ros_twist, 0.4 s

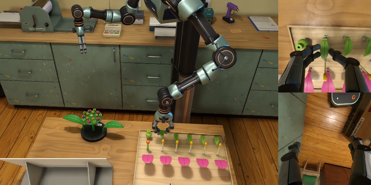R 480 -330 243, 0 0 -100, 0 100 0, 126, tips 0 -75 146, 12 74 147, -12 74 147. L 169 399 78, 0 -1 -100, -93 38 0, 19, tips 0 18 145, 12 -19 147, -12 -18 146. Base. Camera 557 1300 1111, -22 -75 -62, -96 28 0

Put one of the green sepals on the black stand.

right_twist: {linear: {x: -0.001, y: 0.001, z: 0.001}, angular: {x: 0.00, y: 0.00, z: 0.00}}
right_gripper: {position: 0.126}
right_thumb: {thumb_x: 0.000, thumb_y: 0.000, thumb_z: 0.000}
right_index: {index_x: 0.000, index_y: 0.000, index_z: 0.000}
right_middle: {middle_x: 0.000, middle_y: 0.000, middle_z: 0.000}
left_twist: {linear: {x: 0.195, y: -0.101, z: 0.092}, angular: {x: -0.03, y: -0.02, z: -0.96}}
left_gripper: {position: 0.005}
left_thumb: {thumb_x: 0.000, thumb_y: 0.000, thumb_z: 0.000}
left_index: {index_x: 0.000, index_y: 0.000, index_z: 0.000}
left_middle: {middle_x: 0.000, middle_y: 0.000, middle_z: 0.000}
cmd_vel: {linear: {x: 0.000, y: 0.000}, angular: {z: 0.000}}
